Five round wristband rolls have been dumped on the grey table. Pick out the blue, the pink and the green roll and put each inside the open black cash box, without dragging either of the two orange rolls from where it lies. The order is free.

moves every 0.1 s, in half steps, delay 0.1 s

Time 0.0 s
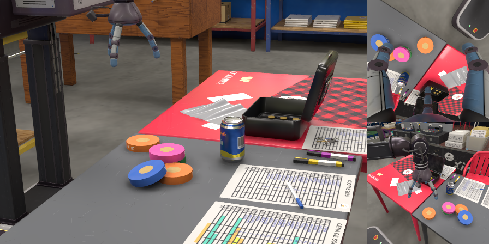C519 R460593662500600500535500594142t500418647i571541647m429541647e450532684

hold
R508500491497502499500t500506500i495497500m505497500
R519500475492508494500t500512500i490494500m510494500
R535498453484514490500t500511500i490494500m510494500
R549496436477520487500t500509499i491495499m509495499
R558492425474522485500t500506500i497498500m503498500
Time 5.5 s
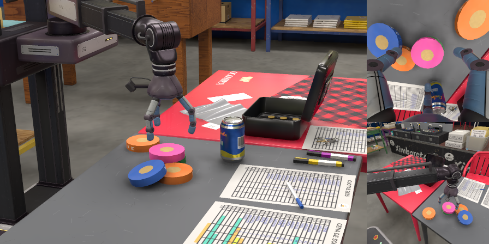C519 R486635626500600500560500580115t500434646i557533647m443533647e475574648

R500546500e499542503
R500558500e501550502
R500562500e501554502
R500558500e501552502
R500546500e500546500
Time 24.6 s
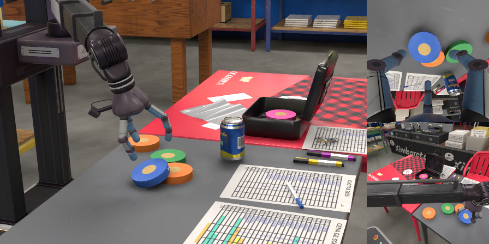C519 R475634596529595510545477586106t500439647i552530647m447530647e450575614

R508498498501476497500
R506498498501478497500
R504498499501482497500
R504498499502486499500
R504500499502490499500
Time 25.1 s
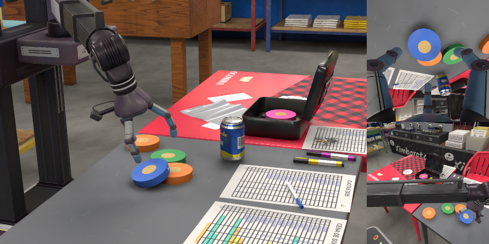C519 R476633596529594516530475592115t500434647i557533646m443532647e451575610

hold
R500500500
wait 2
R500504500
R500516500e500516500
R500534500e500534500
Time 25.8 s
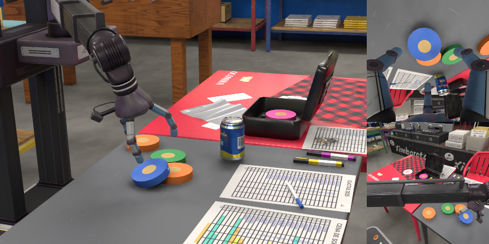C519 R476634596529594517528475593115t500434647i557533646m443532647e451576610

R500552500e503546501
R500564500e505552503
R500564500e505554503
R500564500e503552501
R500556500e497552499
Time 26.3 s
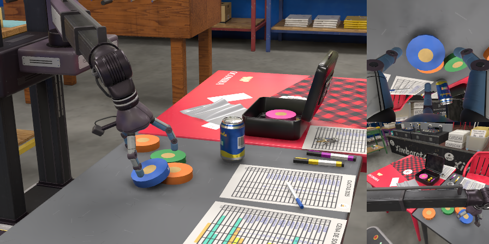C519 R476645596527595516528476593115t500434647i557533646m443532647e452588610

R500542500e495544497
hold
hold
hold
hold
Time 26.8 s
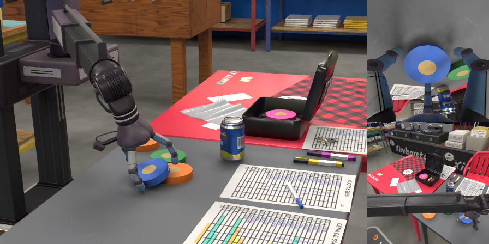C519 R476651596529594517528475593115t500434647i557533646m443532647e451593610

hold
Rt500506500i496497500m503498500
Rt500511500i491495500m508495500
Rt500512500i489494500m510494500
Ri489494500m510495500
Rt500501500i495497500m509495500
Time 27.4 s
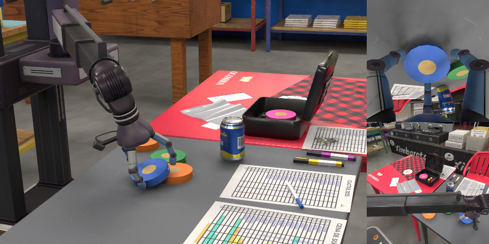C519 R476651596528594517528475593095t500445647i548528646m451528647e451593610

Rt500491500i501500500m504498500
Rt500498500i494496500m505497500
Rt500505500i487493499m512494499
Rt500517499i478488497m519489497
hold
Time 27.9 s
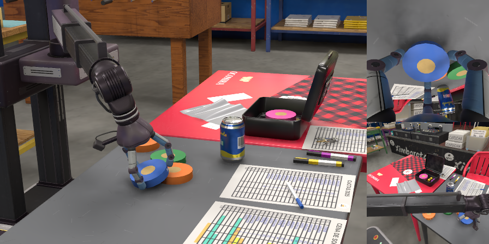C519 R476651596528594517528475593089t500442647i544525646m457524647e451593610

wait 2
R500496500i481488497m518491497
R500486500e500486500
R500470500e500470500
R500452500e497458499
R500436500e495448497
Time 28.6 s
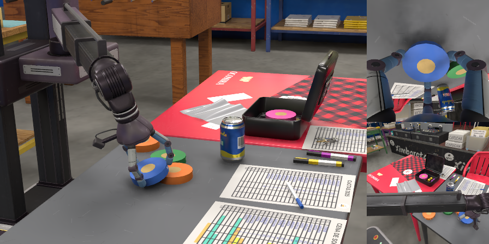C519 R476649596528594517528475593089t500443647i544526646m458524647e451591610

R500432500e492446496
R500434500e495448497
R501436502e498448501
R501444502e503448503
R500458500e506458504
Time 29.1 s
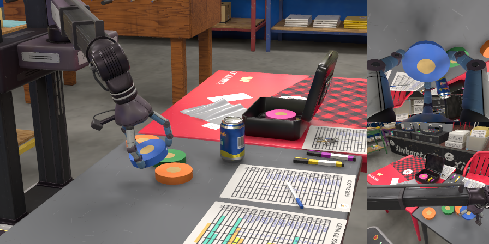C519 R476635596530594518528474592089t500443647i544526646m458524647e451576609

Re505478503
hold
R500502500
hold
hold
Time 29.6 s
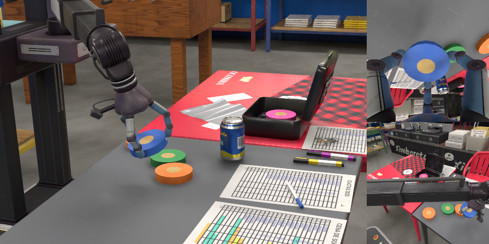C519 R476631596528594517528475593089t500443647i544526646m458524647e451573609

R504504513492502502500
R509508527485506505500
R515510546475512508500
R518508555467516509500
R520504563463520510500
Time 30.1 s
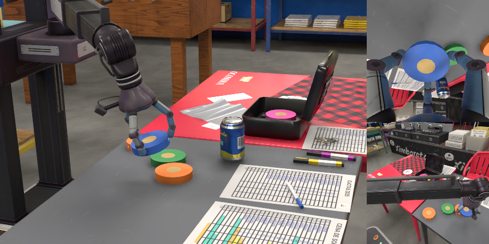C519 R478633601526596506533486593089t500443647i544526646m458524647e454573618

R525498570463520510500
R529492577465522507500
R536488585466524505500
R543486595475528500500
R553490605486530494500
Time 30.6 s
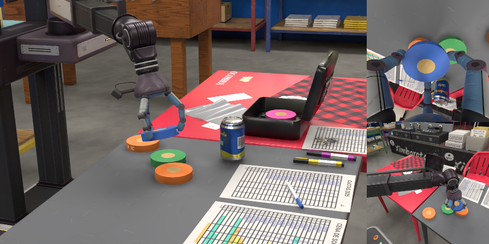C519 R485631619518595473551515585089t500443647i544526646m458524647e464573659

R562496606497530490500
R568498606505530488500
R573500602510530486500
R576502599512530486500
R583502593512528486500
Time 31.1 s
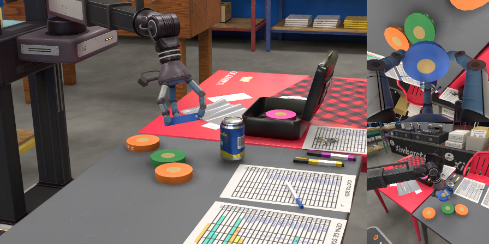C519 R501631643519594470571508570089t500443647i544526646m458524647e475573682

R588500589512528486500
R592500584512530486500
R597500578512530486500
R601500572512530486500
R606500567512528486500
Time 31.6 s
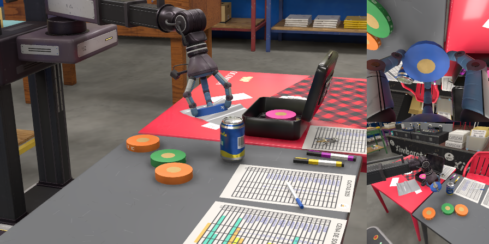C519 R520631660522594474585495553089t500443647i544526646m458524647e488573694

R608500562513528487500
R611502557513528489500
R613508550518528496500
R613512543523528505500
R608516534526526515500
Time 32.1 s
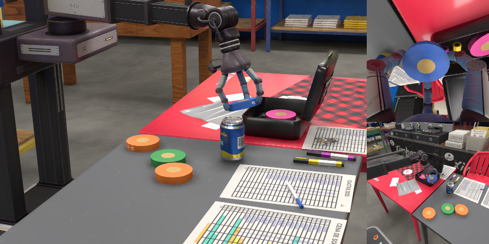C519 R545632674523595479594484531089t500443647i544526646m458524647e509573703

R600514529526522521500
R583512522524518522500
R568508516519516521500
R549504509516512516500
R535502505510508511500
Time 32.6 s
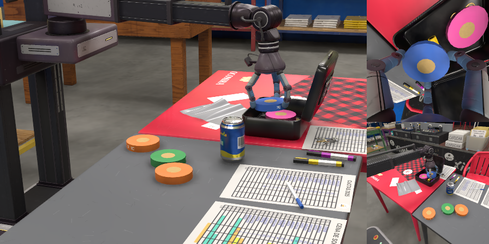C519 R565635680506600494599495513089t500443647i544526646m458524647e539573699

R518500503
hold
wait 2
R500500500
R500502500
R500510500i482487497m518491497e502512499
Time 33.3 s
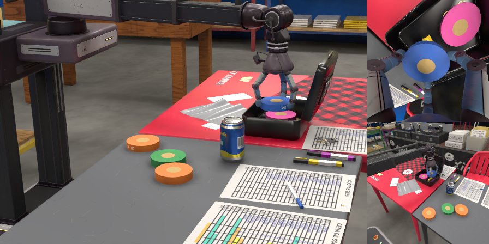C519 R568635681502600497599498511089t500443647i544526646m458524647e547573697

R500526500e502528499
R500544500e502540499
R500556500e502550499
R500558500e502554499
R500550500e502552499
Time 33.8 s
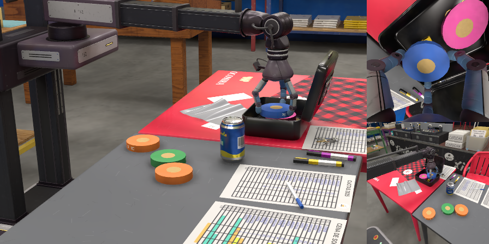C519 R568641681502600497599498511089t500443646i544525646m458524647e547580697

R500534500e502536499
hold
hold
hold
hold
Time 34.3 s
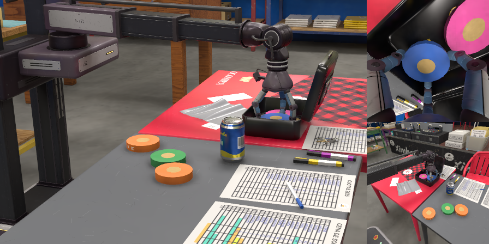C519 R568648681502600497599498511089t500443646i544525646m458524647e547587697

hold
Rt500507500i490494499m509495499
Rt500499500i500500501m500500501
Ri501500500m499500500
Rt500499500i501501500m499501500
Rt500498500i501501500m499501500
Rt500497500i502501500m498501500
Rt500494500i507504500m491505500
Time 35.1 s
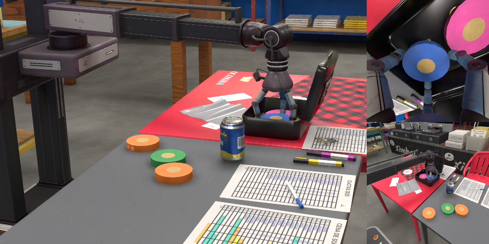C519 R568648681502600497599498511094t500440646i547527647m456526647e547587697

Rt500497500i506504500
Rt500501500
Rt500503500
hold
Rm500500499
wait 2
R500496500
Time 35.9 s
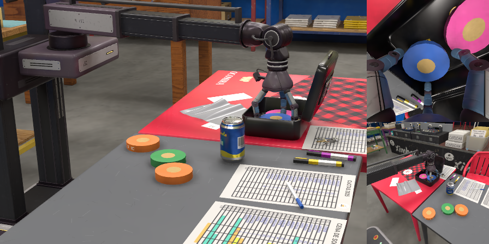C519 R568648681502600497599498511106t500439646i553530647m448530646e547587697

R500482500e502482499
R500464500e502464499
R500448500e502452499
R500442500e502448499
R500446500e502446499
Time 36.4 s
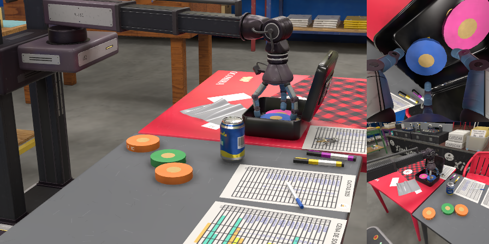C519 R568640681502600497599498511106t500439646i553530647m448530646e547579697

R500458500e501458497
R500476500e501476497
hold
hold
R497502499m499501500
R482500497496500495500t500496500i504502500m496503500
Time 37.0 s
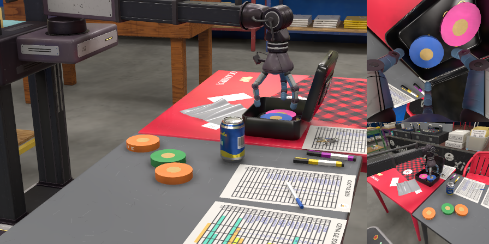C519 R568635681502600497599498511106t500439646i553530647m448530646e547573697

R460498494489498487500
R432492491482496476500
R412488487476492472500
R395484479474492473500m499500500
R386482472476492476500
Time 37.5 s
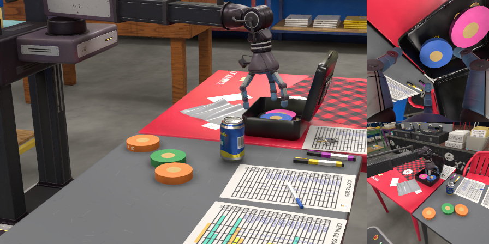C519 R556634678517598486598485515114t500435646i556532647m444533646e523574703

R383486462481492485500
R383490456486490496500
R387496448489490504500
R389500441492492507500
R393502436492492509500
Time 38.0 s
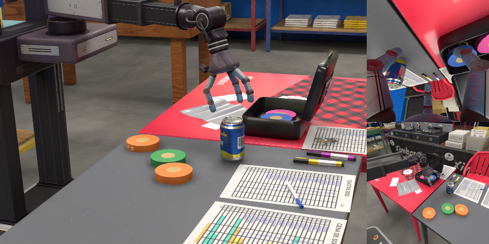C519 R530631668525594475595481524114t500435646i556532647m443533646e495573701

R398502430494492508500
R402500425494492508500
R406502419495492510500
R411506413501492515500
R417512407511492520500
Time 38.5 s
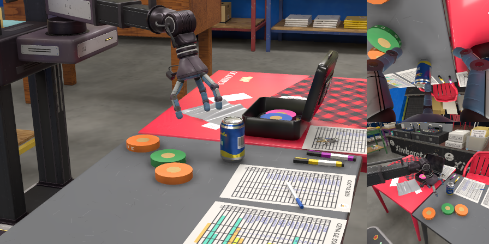C519 R506631652520594473594489531114t500435646i556532647m443533646e478574687

R426516406520492523500
R436516412529492524500
R449512426530494522500
R461508439527496519500
R473504456521496514500
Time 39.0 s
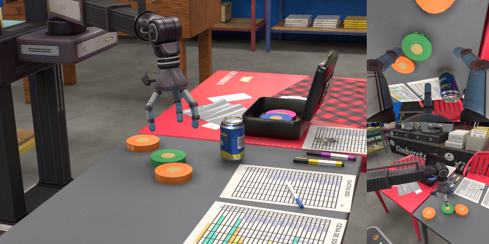C519 R490635633506599491593498536114t500435646i556532647m443533646e475574658

R484502469514496510500
R491500484508498506500
hold
hold
hold
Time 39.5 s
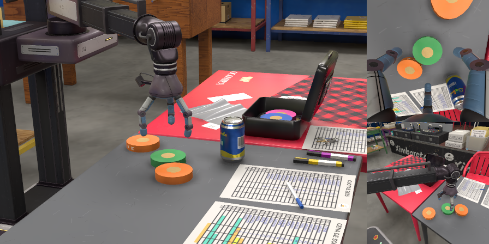C519 R487635628500600500593500538114t500435646i556532647m443533646e476574650

R502500499
R502510499e500510500
R502524499e500526500
R500544500e498540501
R500558500e498550501
R500566500e498554501
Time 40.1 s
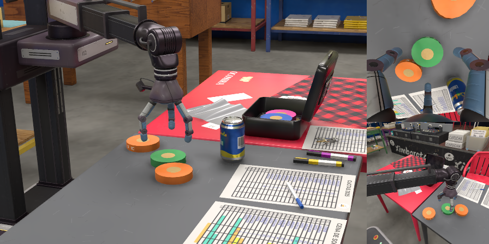C519 R487641628500600500593500538114t500435646i556532647m443533646e476580650

R500566500e498552501
R500564500e498552501
R500560500e498552501
R500550500e498550501
R500532500e498532501
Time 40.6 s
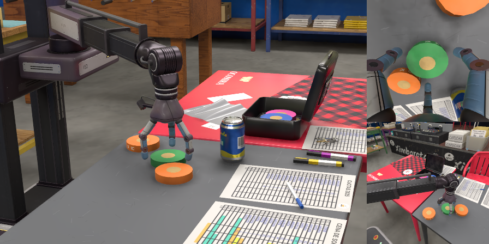C519 R487654627500600500593500538114t500435646i556532647m443533646e476592650

hold
hold
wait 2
Rt500503500i499500500m502499500
Rt500508500i494497500m507496500
Rt500512500i490495500m511494500
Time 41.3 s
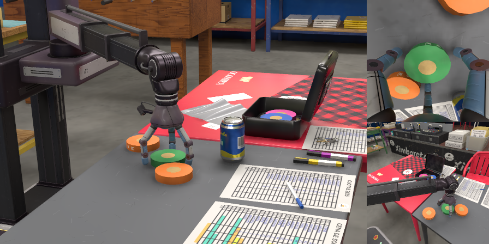C519 R487655627500600500593500538112t500436646i556532647m444532646e476594650

Ri490494500m511494500
Rt500506500i490494500m509495500
Rt500491500i496498500m500499500
Rt500495500m504497500
Rt500503500i490495499m511494499
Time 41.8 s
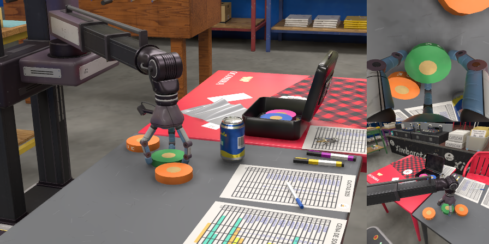C519 R487655628500600500593500538095t500442647i546527647m453527646e476594650

Rt500513500i483491498m518490498
Rt500513500i483490498m518491498
Rm517491498
Rt500511500i484491498
hold
